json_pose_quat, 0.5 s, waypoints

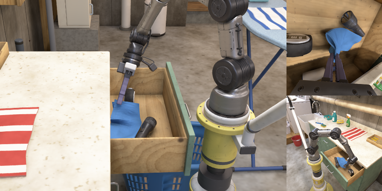R 316 -212 796, 30 47 -83, -2 87 49, 5. Camera 346 891 1473, -9 -86 -51, -100 8 4
{"arm": {"position": [0.316, -0.212, 0.796], "rotation": [0.148, 0.029, 0.956, 0.252], "gripper": 0.005}}

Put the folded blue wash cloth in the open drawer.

{"arm": {"position": [0.322, -0.227, 0.754], "rotation": [0.149, 0.024, 0.955, 0.256]}}
